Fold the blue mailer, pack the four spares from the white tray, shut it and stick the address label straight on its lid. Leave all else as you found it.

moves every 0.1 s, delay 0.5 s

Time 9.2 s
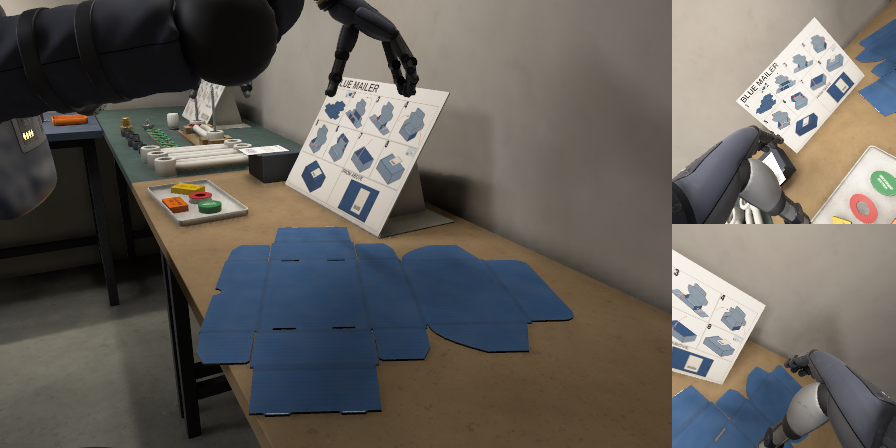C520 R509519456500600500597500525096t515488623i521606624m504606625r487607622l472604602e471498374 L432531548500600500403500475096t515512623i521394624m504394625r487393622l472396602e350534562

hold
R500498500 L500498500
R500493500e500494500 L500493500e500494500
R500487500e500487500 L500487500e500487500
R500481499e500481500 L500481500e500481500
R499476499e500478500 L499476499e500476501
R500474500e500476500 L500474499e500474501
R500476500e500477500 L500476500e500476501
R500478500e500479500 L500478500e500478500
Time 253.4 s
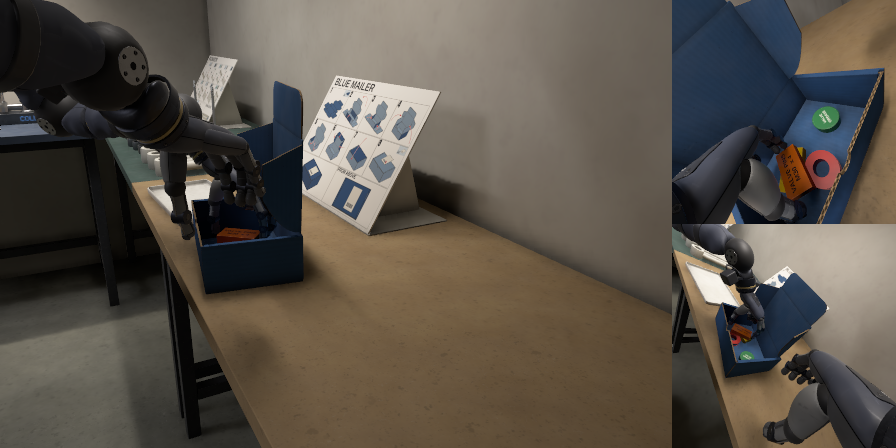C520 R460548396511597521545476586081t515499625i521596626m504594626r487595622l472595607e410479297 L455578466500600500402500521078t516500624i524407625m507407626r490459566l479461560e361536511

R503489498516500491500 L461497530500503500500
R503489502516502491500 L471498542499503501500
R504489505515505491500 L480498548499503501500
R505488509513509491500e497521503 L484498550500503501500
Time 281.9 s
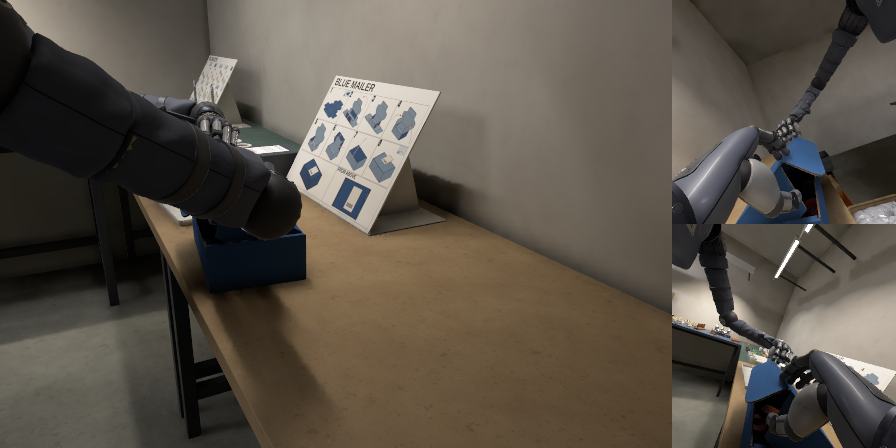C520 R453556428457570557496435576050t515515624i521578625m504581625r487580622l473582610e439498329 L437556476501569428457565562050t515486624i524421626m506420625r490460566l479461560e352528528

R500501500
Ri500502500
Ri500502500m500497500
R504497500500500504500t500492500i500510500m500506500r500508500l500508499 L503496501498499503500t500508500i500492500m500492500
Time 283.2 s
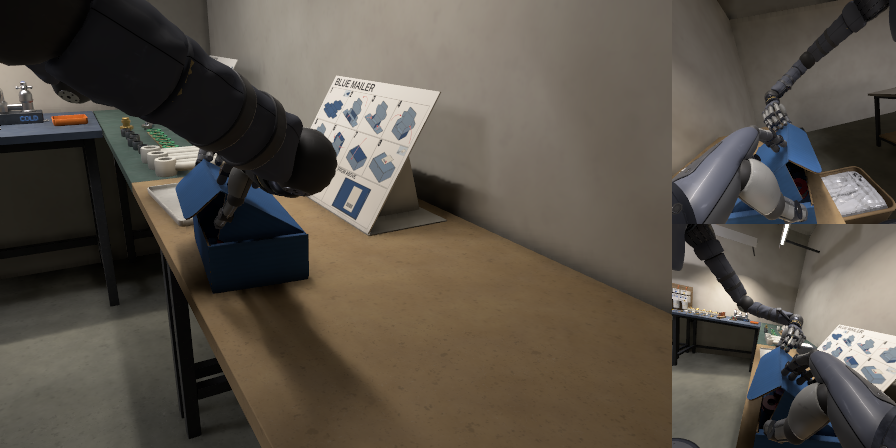C520 R459552427441572536498454589069t515506624i521588625m504590625r487589622l473590609e447492337 L440553479478572434445547569088t515505624i524402626m507402625r490460566l479461560e363522530

R498487502498511488500 L529500492513503490500e525486495
R493487507498512486500 L530502485515503489500
R492488509499512485500 L530502485515502488500
R492489512499512485500 L530502485515502488500
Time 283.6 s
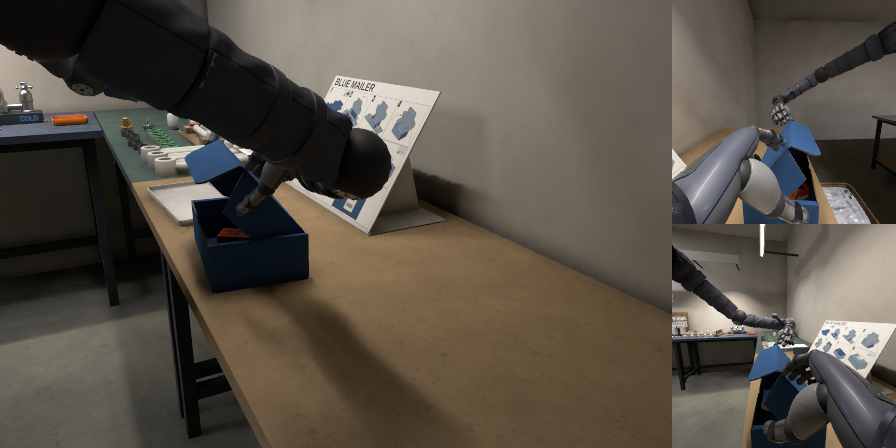C520 R471546416432564536508457590068t515506624i521588625m504589625r487589622l473590609e448490338 L443547495471564429437543565089t515505624i524402626m507401625r490460566l479461560e370516532

R492490512498512486500 L530502485515503488500
R491491512498512486500 L530501485515503488500
R491492512499512486500 L530502484515502488500
R491492513499512486500 L529501483514502487500
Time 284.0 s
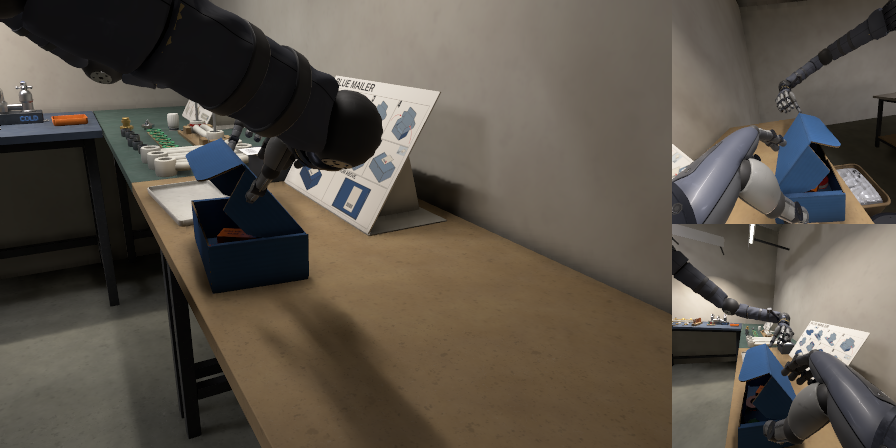C520 R471541418450575544515458589068t515506624i521588625m504588625r487589622l473590609e443483325 L456547492478579443445538575089t515505624i524402626m507401625r490460566l479461560e380511529

R491493514498512486500 L527506481514502489500
R490494516498512486500 L524513477515502491500
R490494518498513487500 L518522474514502495500
R489494518498514490500e518469517 L511530472511501499500
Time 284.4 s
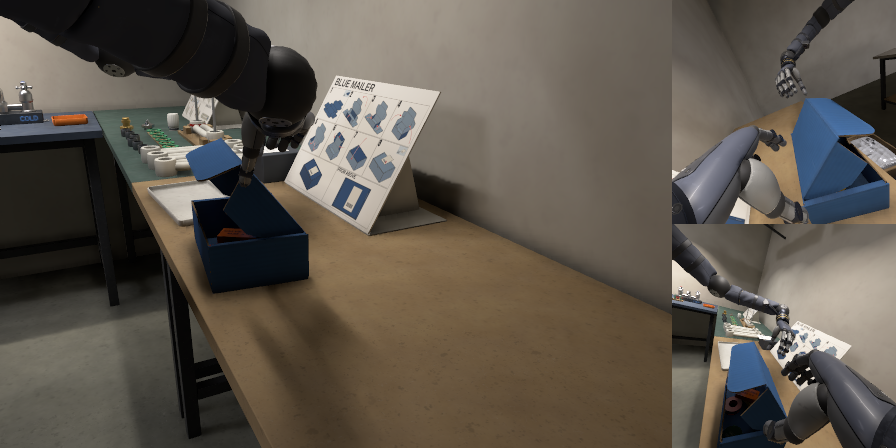C520 R469537423476584548521456587068t515506624i521588625m504588625r487589622l473590609e437478317 L469549487491593463455529584089t515505624i524402626m507401625r490460566l479461560e389507524

R490494516496515494500 L504535471509500501500
R490497514493516500500e520475527 L501538472508500502500
R490497513492516504500e519479531 L498536476507500502500
R490499512492516506500e518484530 L493531484
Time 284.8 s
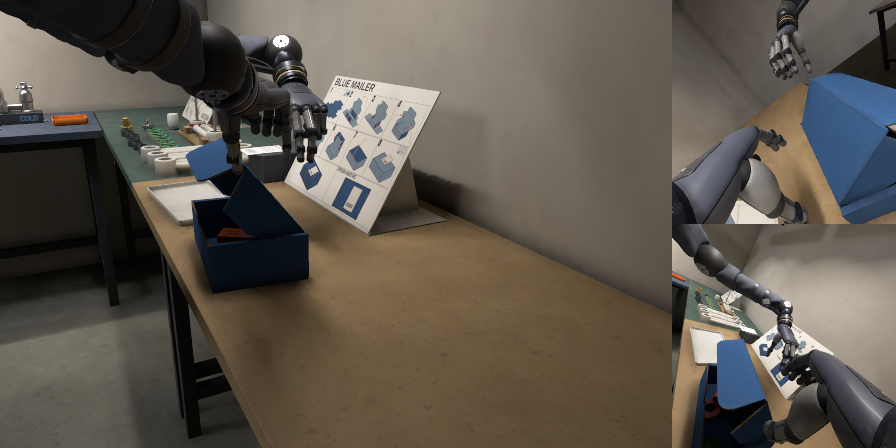C520 R465535429502588548527453584068t515506624i521588625m504588625r487589622l473590609e439470317 L481553479503599484461516591089t515505624i524402626m507401625r490460566l479461560e396506517

R491498512492515507500e515491530 L492522492
R490498513492515508500e514495530 L494511498500500500500e497503502
R490498513492515508500e514495533 Le500498502
R492497512492516507500
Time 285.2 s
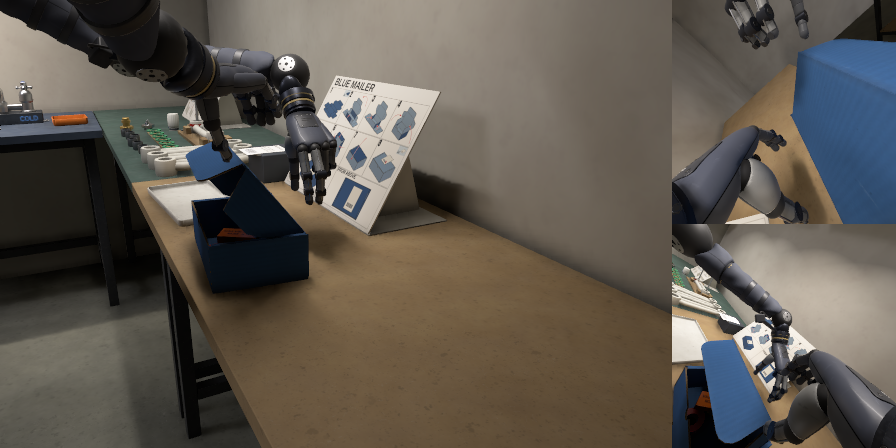C520 R461533436516590540543457579068t515506624i521588625m504588625r487589622l473590609e447459329 L483568468501600497462503592089t515505624i524402626m507401625r490460566l479461560e400509506

R492499511492516507500 L500500500
R493499512493515507500
R493499512493515507500
R493499512492515507500e505490538
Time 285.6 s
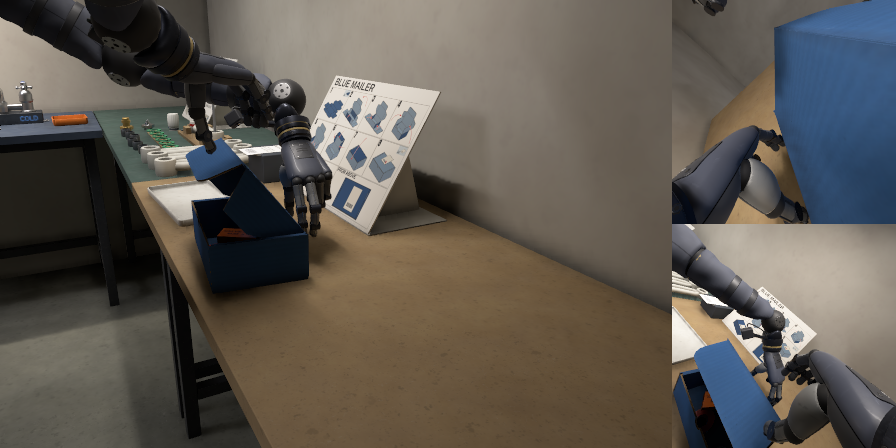C520 R457532440514596525564472571068t515506624i521588625m504588625r487589622l473590609e453456342 L480576464500600500462500592089t515505624i524402626m507401625r490460566l479461560e399510505

R493499511492515507500e503490537
R494499511493515507500e501494534
R496500509494513506500e501497525
Re500499513
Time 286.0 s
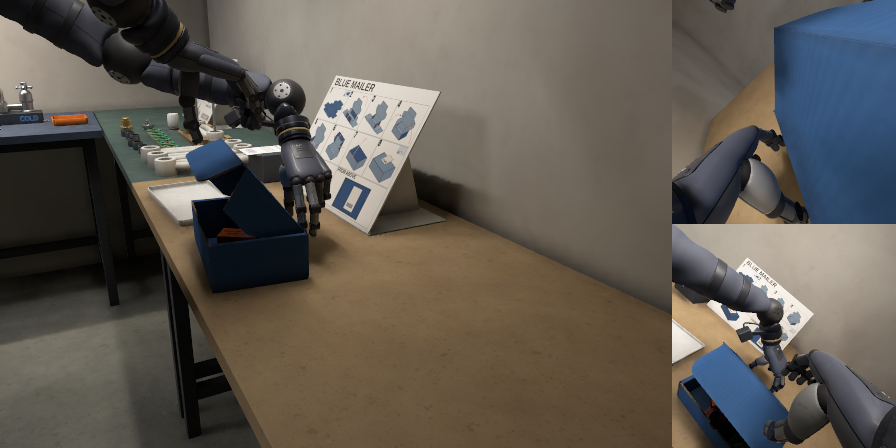C520 R454532444508599512581487557068t515506624i521588625m504588625r487589622l473590609e457453358 L480576464500600500462500592089t515505624i524402626m507401625r490460566l479461560e399510505

R499500501
R500500499500500500500
hold
R500500500
